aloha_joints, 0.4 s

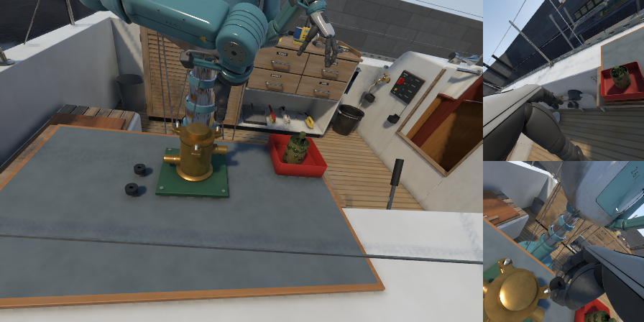R joints 46 48 -51 84 95 -97 -106, 383 -283 194, 0 0 -100, -68 73 0, 19, tips 15 30 124, 24 65 125, 7 63 125. L joints 6 7 -15 143 -4 -107 15, 369 179 285, 0 0 -100, -100 0 0, 96, tips 15 12 123, 21 -106 124, 4 -106 125. Torso joints 375. Base. Camera 720 -654 464, -43 65 -63, 73 66 19
[0.111, 0.116, -0.267, 2.489, -0.063, -1.868, 0.266, 1.00, 0.015, 0.012, 0.123, 0.021, -0.106, 0.124, 0.004, -0.106, 0.125, 0.799, 0.835, -0.893, 1.468, 1.663, -1.685, -1.850, 0.20, 0.015, 0.030, 0.124, 0.024, 0.065, 0.125, 0.007, 0.063, 0.125, 0.375, 0.000, 0.000, 0.000]

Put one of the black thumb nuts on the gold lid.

[0.111, 0.116, -0.267, 2.489, -0.063, -1.868, 0.266, 1.00, 0.015, 0.012, 0.123, 0.021, -0.106, 0.124, 0.004, -0.106, 0.125, 0.788, 0.823, -0.899, 1.444, 1.650, -1.671, -1.871, 0.04, 0.017, 0.049, 0.118, 0.022, 0.055, 0.122, 0.006, 0.053, 0.121, 0.375, 0.000, 0.000, 0.000]
